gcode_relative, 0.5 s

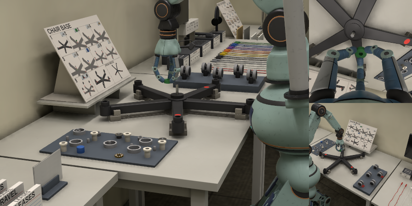R 398 -74 138, 0 0 -100, 1 100 0, 23, tips 0 -19 146, 17 10 146, -18 9 146. Base. Camera -206 1663 582, 34 -90 -28, -94 -35 -2

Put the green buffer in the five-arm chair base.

G91 G1 X-12.4 Y-27.0 Z1.1 A0.0 B0.0 C0.0 S8.9
